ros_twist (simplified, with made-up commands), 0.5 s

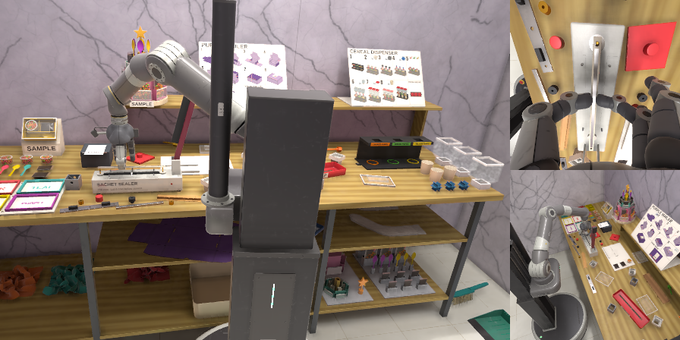R 447 532 100, 0 -1 -100, 99 15 0, 4, tips 0 -16 158, 30 94 176, 0 11 160, -30 94 176. Base. Camera -1008 149 739, 91 -8 -40, -6 -100 7

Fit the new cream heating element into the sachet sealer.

twist: {linear: {x: 0.000, y: 0.003, z: -0.009}, angular: {x: 0.00, y: 0.00, z: 0.00}}
gripper: {position: 0.000}
thumb: {thumb_x: 0.000, thumb_y: 0.000, thumb_z: 0.000}
index: {index_x: 0.000, index_y: 0.000, index_z: 0.000}
middle: {middle_x: 0.000, middle_y: 0.000, middle_z: 0.000}
ring: {ring_x: 0.000, ring_y: 0.000, ring_z: 0.000}
cmd_vel: {linear: {x: 0.000, y: 0.000}, angular: {z: 0.000}}
